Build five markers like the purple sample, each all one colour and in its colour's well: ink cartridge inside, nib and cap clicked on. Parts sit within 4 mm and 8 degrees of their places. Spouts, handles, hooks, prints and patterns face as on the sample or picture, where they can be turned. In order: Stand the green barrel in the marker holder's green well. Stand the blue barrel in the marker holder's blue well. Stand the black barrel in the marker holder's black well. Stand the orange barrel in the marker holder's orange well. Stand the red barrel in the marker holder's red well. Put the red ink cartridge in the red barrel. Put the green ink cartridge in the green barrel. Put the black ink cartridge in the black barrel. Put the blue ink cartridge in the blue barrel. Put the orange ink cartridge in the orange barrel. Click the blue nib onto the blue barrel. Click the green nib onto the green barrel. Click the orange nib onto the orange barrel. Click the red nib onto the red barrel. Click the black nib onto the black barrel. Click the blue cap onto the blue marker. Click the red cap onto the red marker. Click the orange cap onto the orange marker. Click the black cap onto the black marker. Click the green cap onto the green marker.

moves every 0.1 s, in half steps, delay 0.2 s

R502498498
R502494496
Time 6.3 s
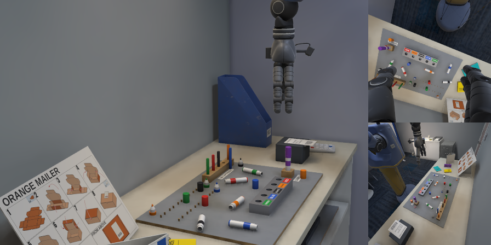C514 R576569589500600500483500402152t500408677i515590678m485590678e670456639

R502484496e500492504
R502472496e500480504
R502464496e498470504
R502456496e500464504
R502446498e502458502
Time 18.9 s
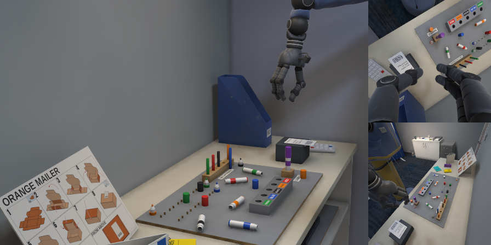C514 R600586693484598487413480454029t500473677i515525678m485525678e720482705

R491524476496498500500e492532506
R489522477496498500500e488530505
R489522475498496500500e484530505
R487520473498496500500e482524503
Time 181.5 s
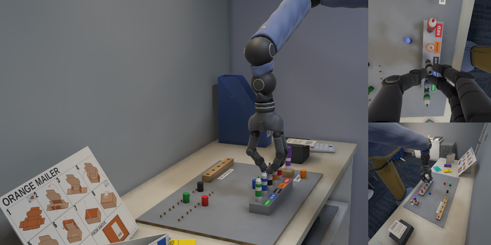C514 R569625605507600497589493455004t500484676i515515678m485506677e618488685

R502506498
hold
hold
hold
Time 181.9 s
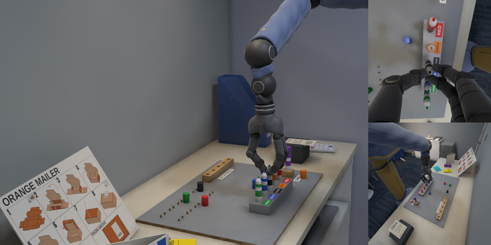C514 R569627605507600497589493455004t500483676i515514678m485506677e617489685

R500502496t500508498i500491497m500497499
R500506496t500513495i500487495m500493496
R502510498
R504516498t500512495i500485494m500494497e500510500
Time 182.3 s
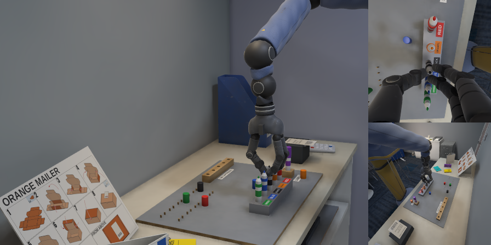C514 R569627605507600497589493455001t500485676i515514678m485504676e617490685

R504518498m500497499e500506502
R504522498t500512496i500487496
Rt500508497i500489497m500501501
R504518498t500506498i500490498m500503501
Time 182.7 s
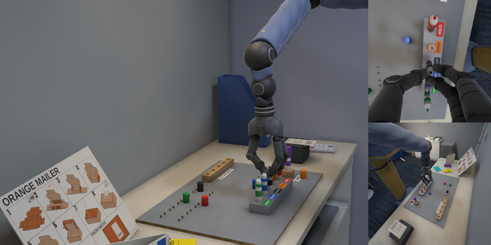C514 R569628605507600498589493454000t500486675i515516677m485500674e616489684

R504508498t500504499i500490498m500504502
R506496498t500504499i500491498m500502501
R506490498t500502500i500496499m500499500
R504492496t500499500i500502500m500498499
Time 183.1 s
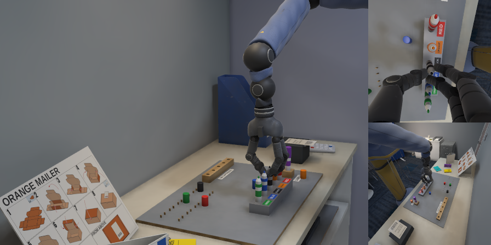C514 R569628605507600498589493455001t500486675i515517678m485503675e616489684

R504494496t500498500i500504500m500500499
Rt500497500i500505500m500503500
R502496498t500495500i500505500m500505500
Rt500491501i500505500m500517502
